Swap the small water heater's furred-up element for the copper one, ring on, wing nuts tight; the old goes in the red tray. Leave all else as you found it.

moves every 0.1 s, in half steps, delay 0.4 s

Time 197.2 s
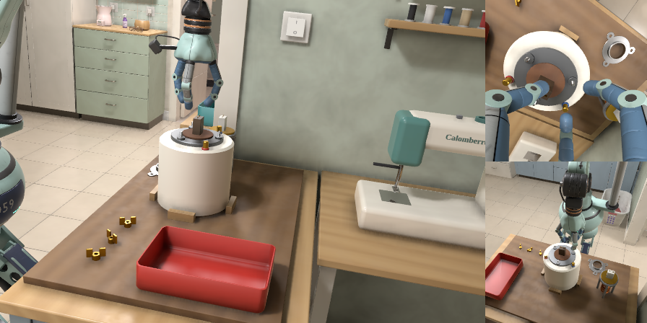C521 R476556496500600501519499598050t500467647i528516647m471517647e392474495

hold
hold
R500516500
R498538498
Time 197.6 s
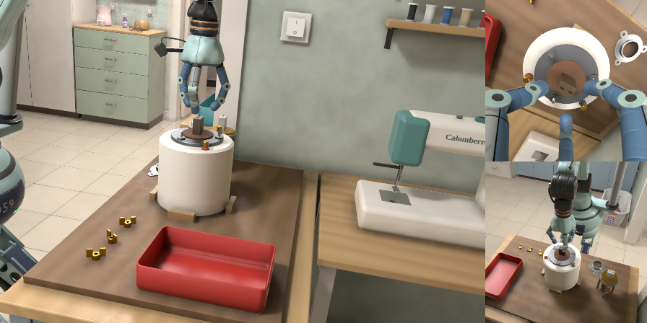C521 R480556489500600500519500598050t500467647i528516647m471516647e395476493

R499550496
R499548496
R498532498
R500512500
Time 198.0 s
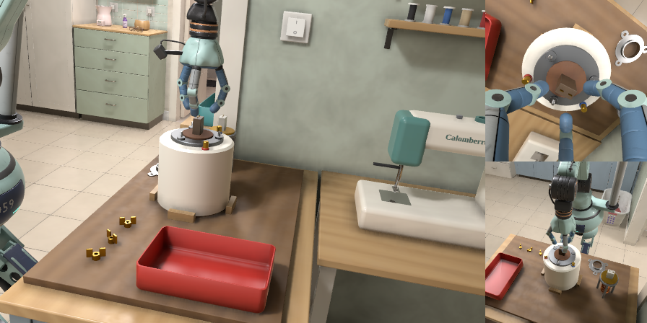C521 R480559489500600500519500598050t500467647i528516647m471516647e395476493

hold
R500500500t500501500i499499500m501500500
Rt500512500i489494500m510494500
hold
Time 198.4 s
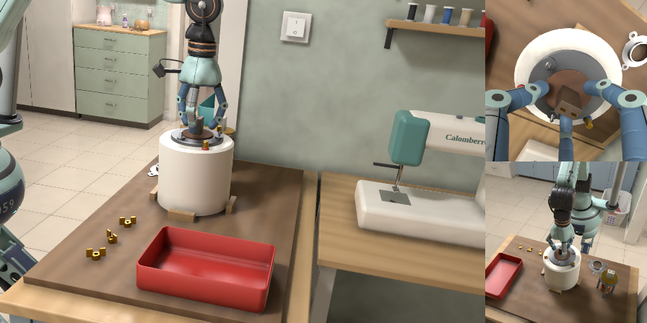C521 R479567489500600500519500598050t500467647i528516647m471516647e398477492

Rt500512500i489494500m511494500
Rt500509500i492495500m508495500
Rt500506497i492495496m508496496
Rt500505500i495497500m505497500
Rt500505497i493496496m508496496
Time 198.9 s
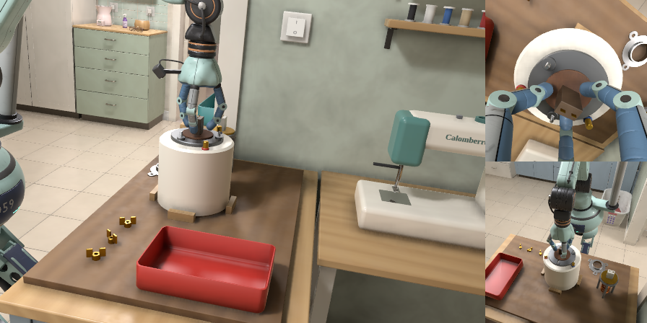C521 R479567489500600500519500598034t500475647i522513647m477513647e398477492

Rt500511496i486493493m515492493
Rt500514492i481490488m519489488
Rt500513493
hold
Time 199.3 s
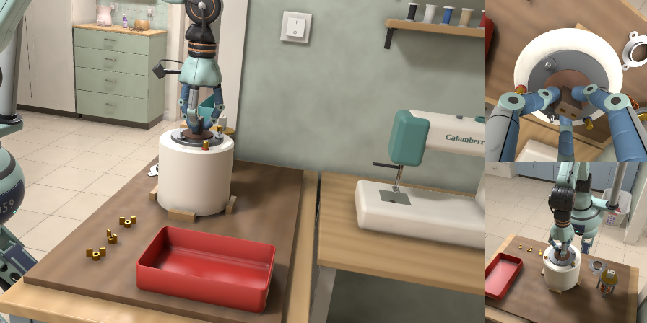C521 R479567489500600500519500598019t500483646i515508647m484509647e398477492

Rt500512494
Ri483491490m518491490
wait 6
R500482500
R500462500
R500440500
R500422500t500513494i481491489m520491489
R500412500t500515492i479490486m522490486
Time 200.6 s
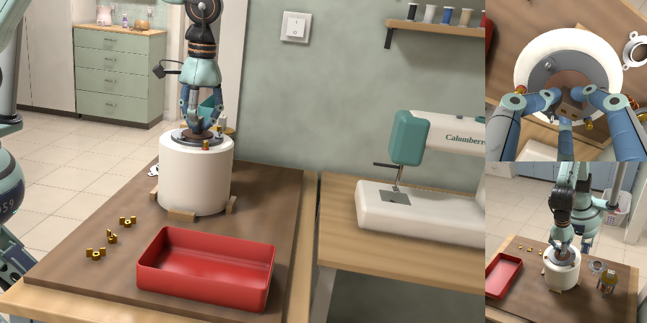C521 R479568489500600500519500598015t500485645i514507646m485508646e398477492

R502410500t500517491i476488484m524488484
R502410500t500517490i475487483m525487483
R501414496500504500500
R505430478501518496500
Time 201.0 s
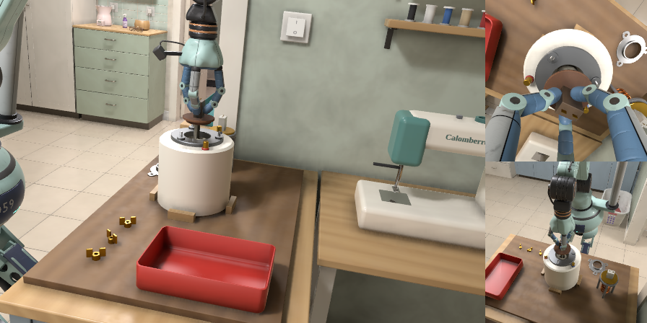C521 R479556489500600500519500598015t500485645i514507646m485508646e395476493

R507452457500538492500
R513480429501564486500
R515500407502584480500
R516510395507594475500
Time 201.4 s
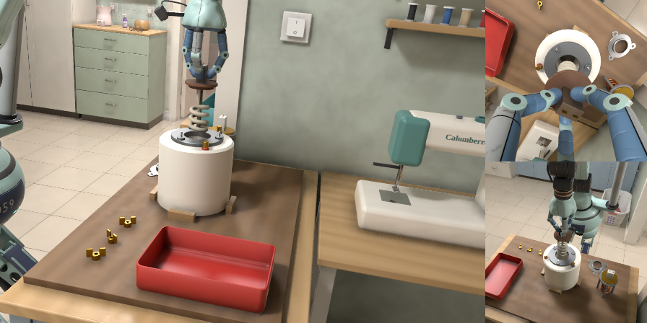C521 R479536488500600500520500598014t500486645i513507646m485508646e393474493

R514516395510596471500
R511530396515598468500
R508544402520598463500
R504558411527594461500t500516491i475488483m526488482
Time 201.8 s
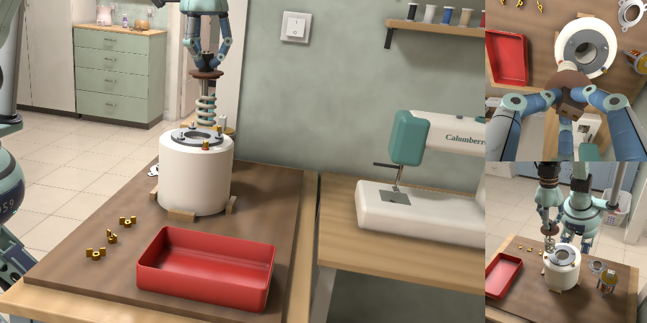C521 R482531474510599498561495579014t500486645i513507646m485508646e391474489

R501570418531590458500
R498574422536586454500
R498576422540582453500
R496568430539570459500
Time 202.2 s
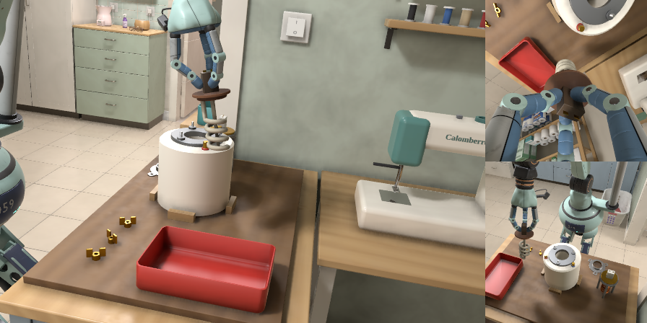C521 R485538451531595495594470517014t500487644i513507646m485508646e386471485

R496562440538558465500
R497558448536550467500t500515492i474489483m526488483
R494560460529538469500
R492560470524528472500
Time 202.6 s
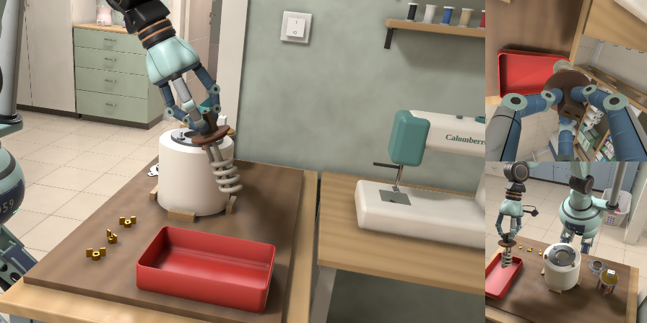C521 R486553434556582491569448449014t500487644i513507646m486508646e383471482

R491560476520522473500
R489564485512514472500
R487570493506508473500
R486570499501504476500t500514493i473489482
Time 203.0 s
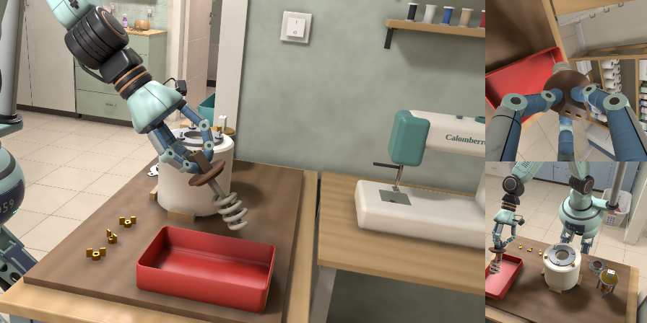C521 R486566422571569488530454417013t500487644i513507646m486508645e387474476

R485566501497502477500
R485562501496502479500
R489556502495500483500
R494540501
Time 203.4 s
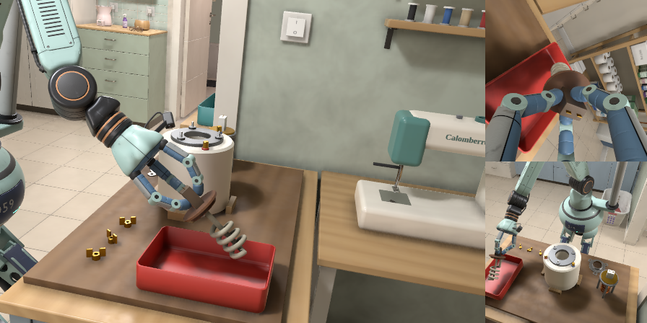C521 R484580419582555485512458410013t500487644i514507646m486508645e393480468

R498526502
R500510502500500498500i473490482m527489483
R502504502t500513493i474491483
Rt500507497i480494489m521493489
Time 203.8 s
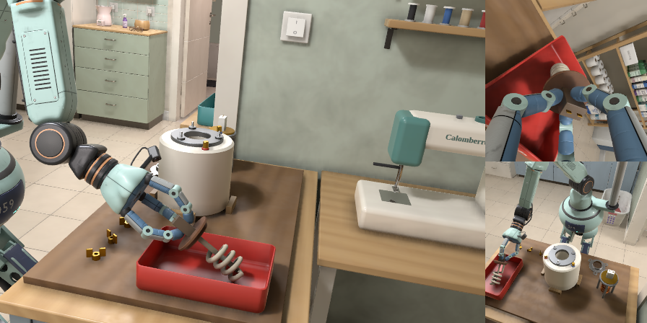C521 R482593418589542483504455411013t500487644i514507646m486508645e401490459

Rm521493488
hold
Rt500508496
hold
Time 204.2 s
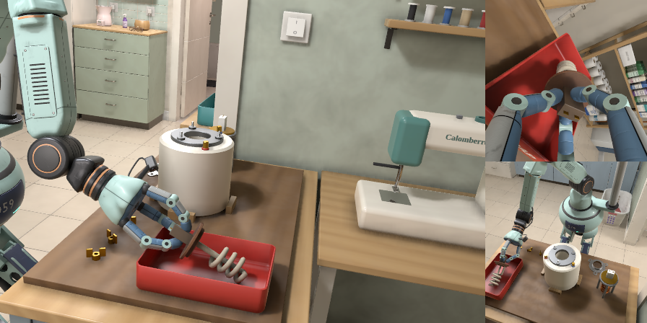C521 R481596418590541483503454411013t500487645i513507645m485508646e403492457

R502502500
hold
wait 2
Rt500505497i487496493m515495492
Rt500501500i497499499m504499499
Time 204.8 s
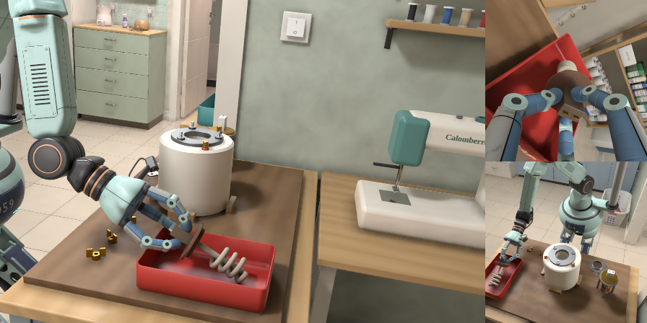C521 R481597419590541483504454411014t500487645i513507645m485508646e403493457

Rt500498500i501501500m499501500
Rt500496500i503502500m497502500
Rt500493500i505503500m495503500
Rt500483501i515509501m487509500
Rt500484501i513507501m486510499
Rm487509499
Rt500496500m496503500
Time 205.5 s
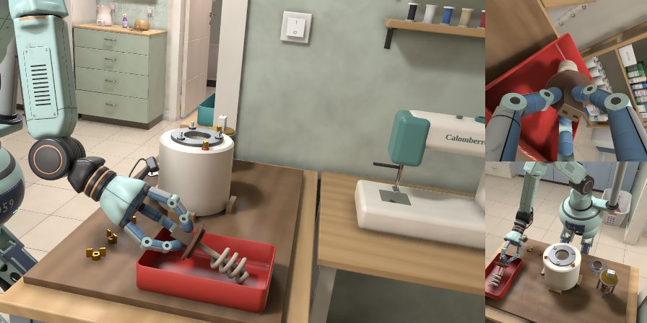C521 R482597419590541483504454411019t500484645i515508646m483509647e403493457

Ri501501500m501499500
R496496499m504498501
R485484501m503498500
R477466503501500504500
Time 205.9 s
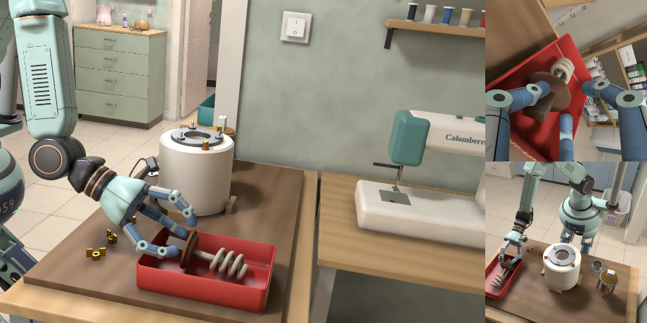C521 R482597419590541483504454411050t500468646i528515647m469518646e403493457

R476446505503500513500m501499500
R482432507503498523500
R488426510499496533500
R493422513494494538500
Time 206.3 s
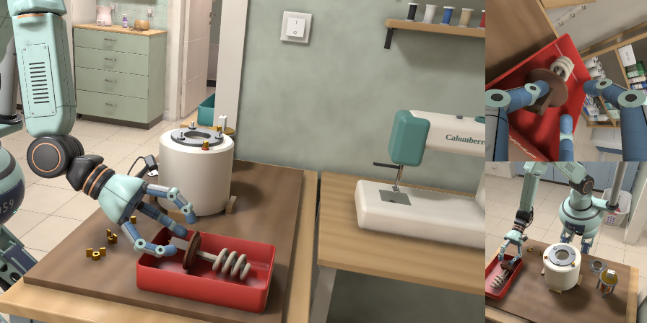C521 R480595419590541483504454411051t500467646i528516647m470517647e402491458

R497434522486486538500
R501448533477476534500
R502460539473470529500
R505464546473464529500
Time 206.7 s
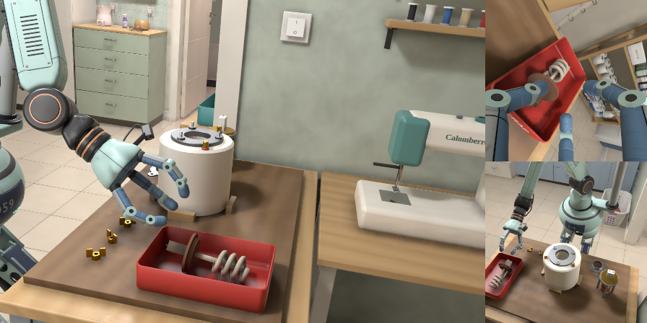C521 R476582421582555485512457410050t500467646i528516647m471516646e390478469

R505466556471456533500
R505468562470452535500
R506468569468446534500
R507466585467432540500
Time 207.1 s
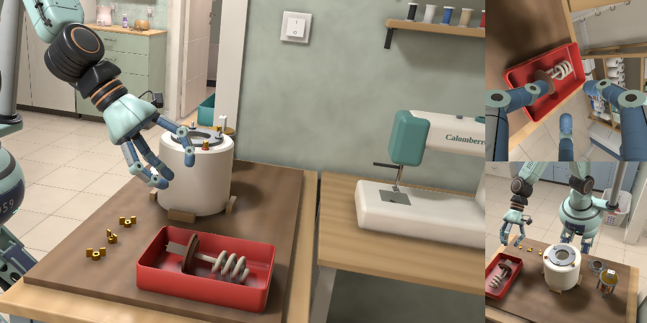C521 R476570428568572487537451421050t500467646i528516647m471516646e382471480

R508464598467422542500
R510470606469420539500
R512480609477422534500
R514490611482428527500
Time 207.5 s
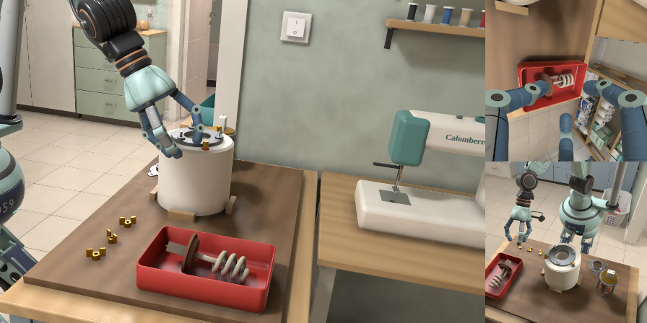C521 R476563442552585491573450453050t500467646i528516647m471516646e379469486

R517496614485430521500
R517500612490432520500
R517500612492432521500
R517500614494432519500
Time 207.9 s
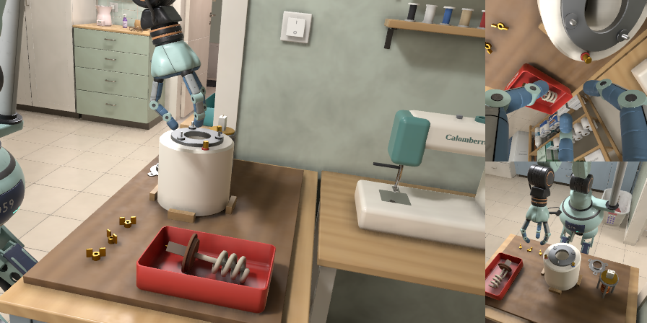C521 R478557464530595494595471513050t500467646i528516647m471516646e381469489

R517500612494434517500
R517502614497436516500
R517506612499442514500
R518514610501452513500
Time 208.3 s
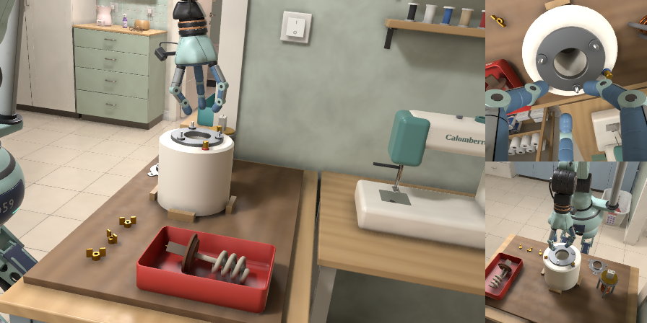C521 R482556489516599497578489562050t500467646i528516647m471516646e388472493

R520524610502460511500
R519534606503474507500
R517536594502486502500
R513532572
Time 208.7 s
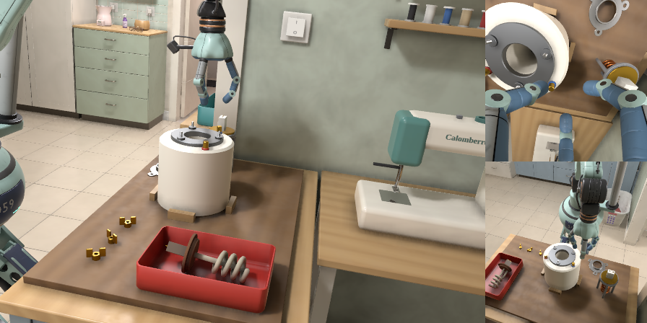C521 R486556513505600498542499591050t500467646i528516647m471516646e399478500

R510526551
R505514526
R503504507
hold
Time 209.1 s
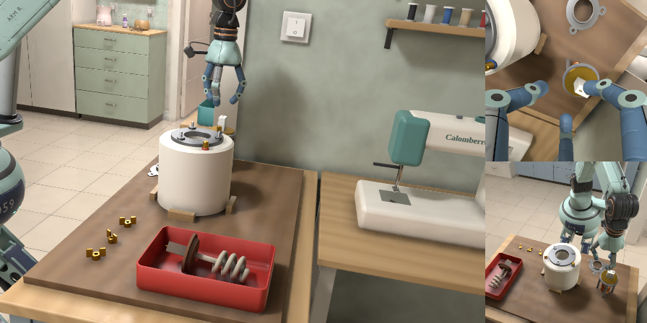C521 R490563536500600499521501598050t500467646i528516647m471516646e409487510

hold
R500518498
R501538496
R501548496
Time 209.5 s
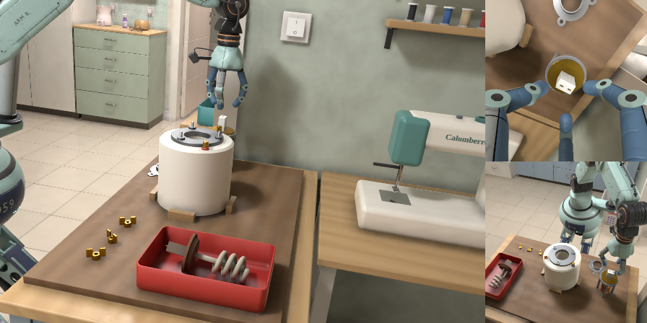C521 R492566543500600500520500598050t500467646i528516647m471516646e412490513

R499550496
R499544496
R500534498
R500516500
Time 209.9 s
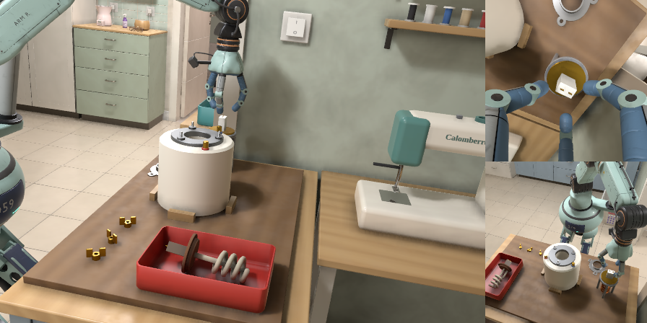C521 R492570543500600500520500598050t500467646i528516647m471516646e412491513

R500504500
hold
Rt500505500i495497500m505497500
Rt500511500i489494500m510494500
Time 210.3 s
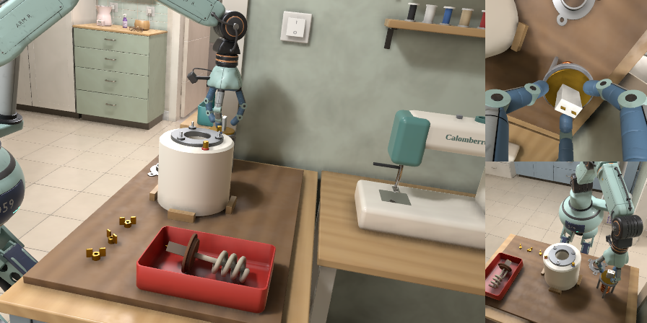C521 R492580542500600500520500598050t500467646i528516647m471516646e414493514

Rt500511500m510494500
Rt500511500i489494500m511494500
Ri495497499m505497499
Rt500506498i492495496m508496496
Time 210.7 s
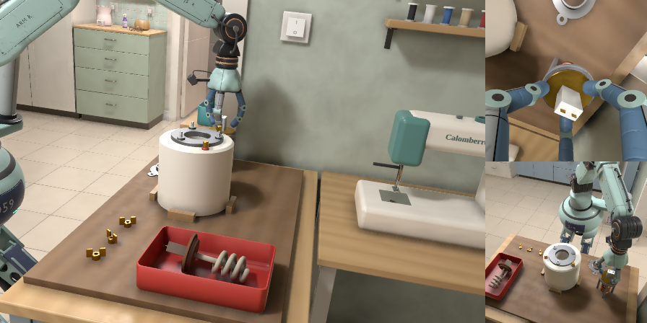C521 R492580542500600500520500598046t500469646i527515647m473515647e414493514

Rt500512494i483490491m516491491
Rt500518490i476486484m524486485
Rt500518491i475487484m524487485
Rt500517491m524488485
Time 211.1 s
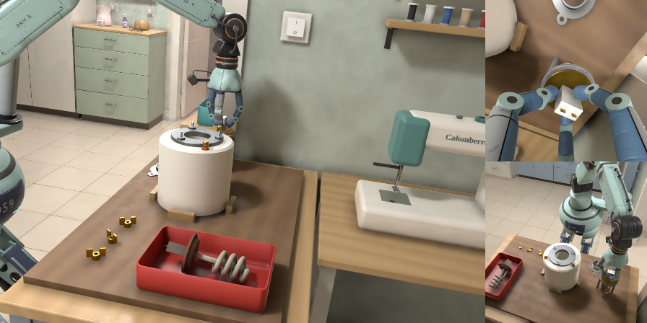C521 R492580542500600500520500598021t500481646i516509647m483509646e414493514

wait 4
R498498500
hold
hold
hold
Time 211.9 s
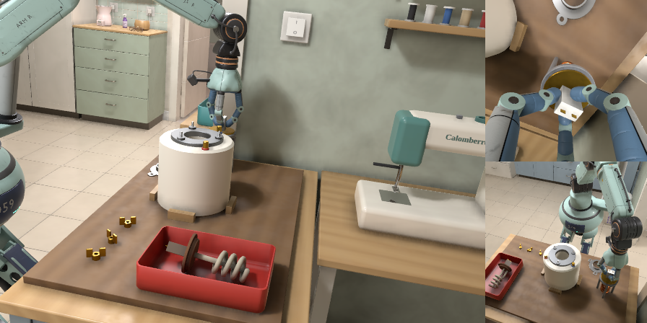C521 R492580542500600500520500598015t500485645i513507645m485507645e414493514

R500480500
R500460500
R500438500
R500416500
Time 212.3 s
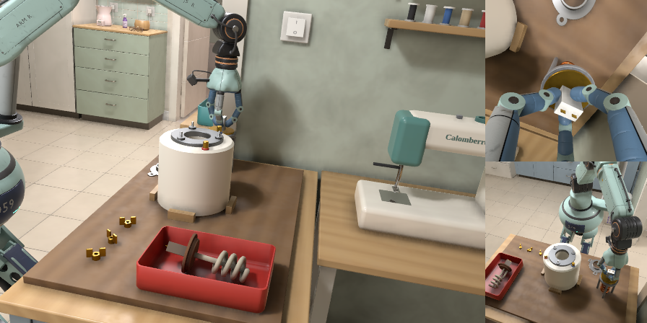C521 R492580542500600500520500598015t500485645i513507645m485507645e414492514

R500402500
R502394498
R502392498
R500398498
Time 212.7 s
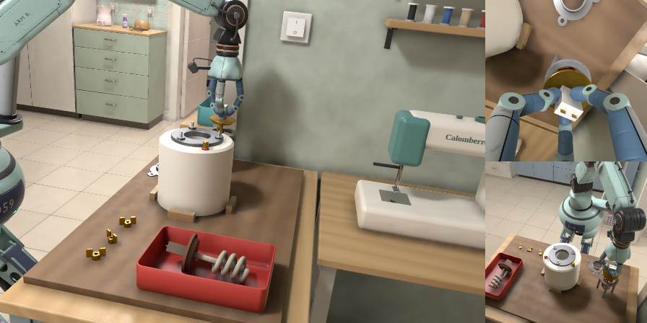C521 R492570542500600500520500598015t500485645i513507645m485507645e412491513

R497404485
R493416464
R487442436
R483470413i476489484m525489484
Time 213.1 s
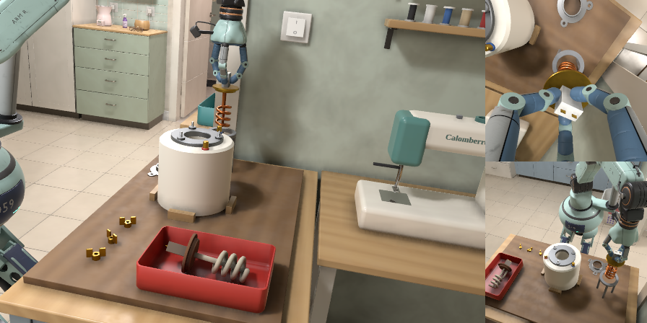C521 R492547542500600500520500598015t500485645i513507645m485507645e410488513

R480488402500498502500
R477498395
R479502395
R479502395
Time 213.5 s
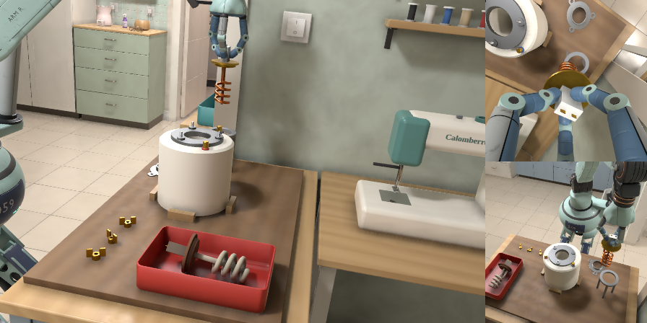C521 R489532532500600500520500598015t500485645i513507645m485507645e408486510

R478502399
R479502406
R484502421
R489500447
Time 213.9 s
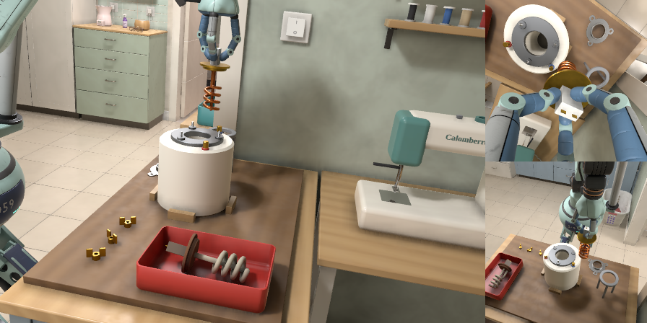C521 R484532509500600500519500598015t500485645i513507645m486507645e400479500

R496500473
R499498494500498500500
hold
hold
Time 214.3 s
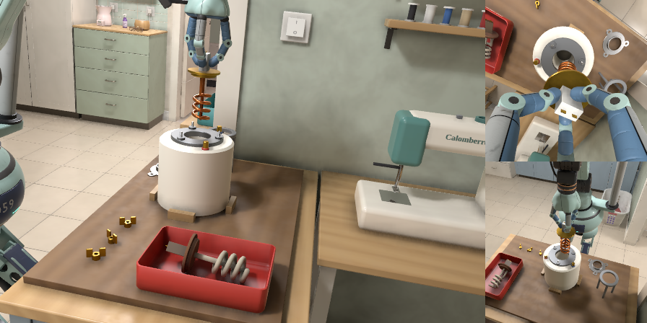C521 R480533490500600500519500598015t500485645i513507645m486507645e394475494

hold
hold
R500500500i475490484
hold
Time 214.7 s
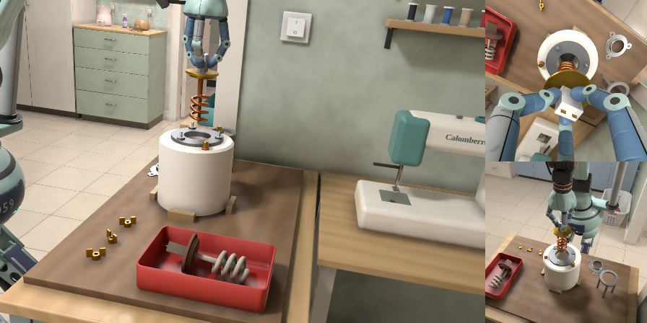C521 R480533488500600500518500598015t500485645i513507645m486507645e394475493

hold
hold
R496522501500500498500
R493544503501500496500
R496558501503500496500
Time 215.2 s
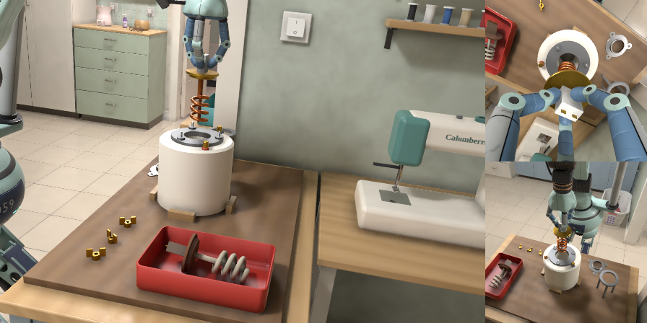C521 R480533488500600500518500598015t500485645i513507645m486507645e394475493

R498564500
R498570500
R498570500
R500570500
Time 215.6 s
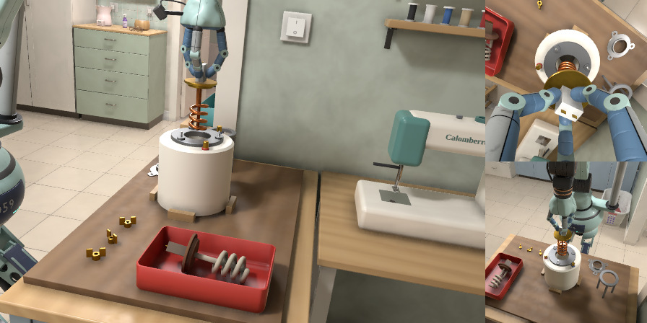C521 R479539489501600501518499598015t500485645i513507645m485507645e392474493

R500568500t500515492m526489484
R498554500
R498538500
R500524500
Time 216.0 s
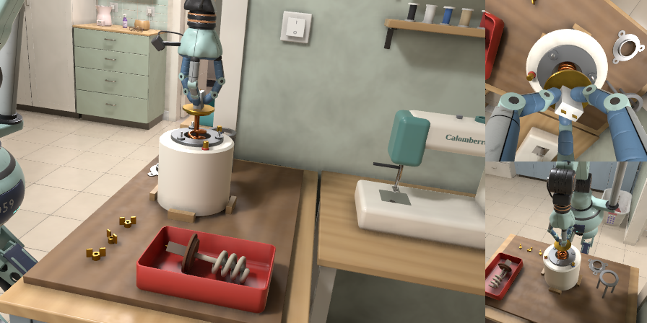C521 R479555489502600502518498598015t500485645i513507645m485507645e393475492

R500518500
R500508500
hold
hold
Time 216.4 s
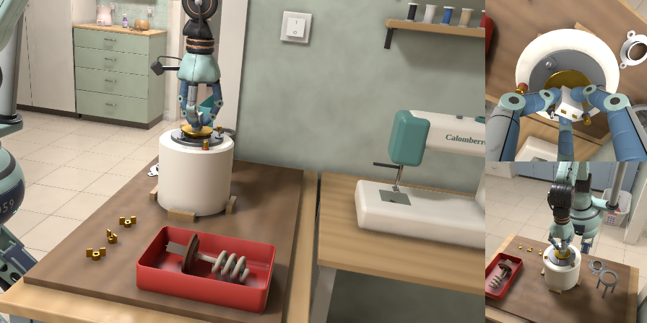C521 R479566489502600502518498598015t500485645i513507645m485508645e396476492

R500502500t500511495i480492489m520492489
Rt500504498i493497497m507497497
Rt500499500i501500500m499500500
Rt500497500i503502500m497502500
Rt500495500i504502500m496502500
Rt500484501i514509500m488508500
Ri513508501m488508501
Rt500489501i510506501m491506501
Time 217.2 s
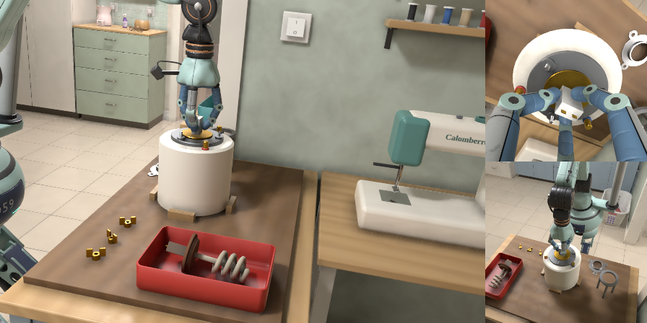C521 R479568489502600502519498598017t500484645i514508646m484508646e397477492

hold
hold
R500496500
R500476500498500500500
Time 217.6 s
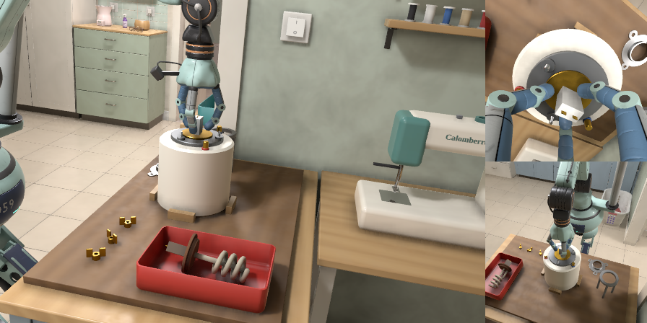C521 R479568489502600502519498598041t500471646i524514646m475514646e397477492

R499454504498500502500t500493500i506504500m494504500
R492450519t500491500i508505500m492505500
R482460535500500502500
R468476563
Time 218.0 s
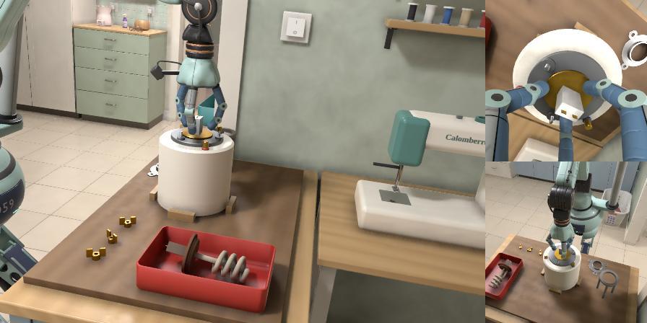C521 R479567489502600501519498598049t500467646i528516646m472516646e397477492

R457496587500500502500
R451504598
R451508598500498500500
R452524594500492500500
